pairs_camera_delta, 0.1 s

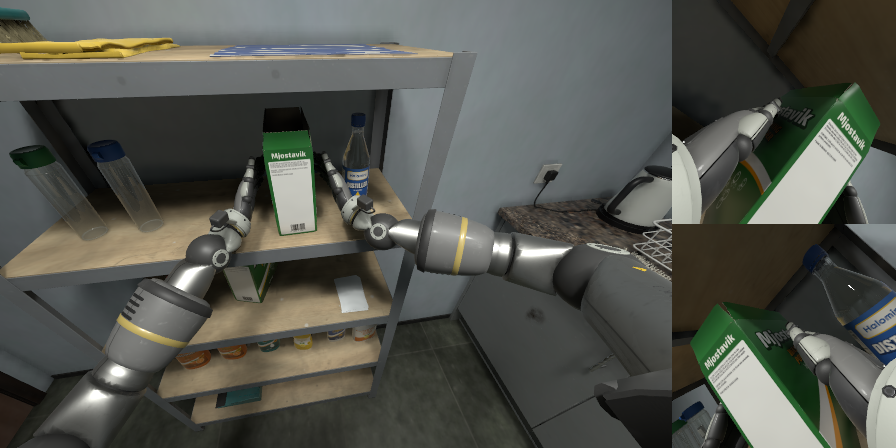R -70 -95 529, -99 -13 3, 12 -84 53, 14, tips 47 87 62, 22 112 90, 9 116 97, -10 108 94, -33 103 71. L -120 -93 524, 88 -38 29, 48 76 -44, 13, tips 46 -87 62, 24 -109 92, 10 -117 97, -11 -113 90, -34 -103 71. Camera 1527, 0 -78 -62

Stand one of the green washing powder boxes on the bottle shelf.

R: position x=+17 y=+25 z=-32 rotation rx=+0.2 ry=-2.1 rz=-2.7 grip=-2 thumb thumb_x=+0 thumb_y=+0 thumb_z=+0 index index_x=+1 index_y=+5 index_z=-5 middle middle_x=+1 middle_y=-7 middle_z=+4 ring ring_x=-1 ring_y=+2 ring_z=-2 little little_x=+0 little_y=+1 little_z=+0 | L: position x=-1 y=+26 z=-35 rotation rx=+0.0 ry=+2.0 rz=+3.1 grip=-4 thumb thumb_x=+0 thumb_y=+0 thumb_z=+0 index index_x=-2 index_y=-4 index_z=-3 middle middle_x=-2 middle_y=+10 middle_z=+6 ring ring_x=-3 ring_y=-6 ring_z=-5 little little_x=+0 little_y=+0 little_z=+0
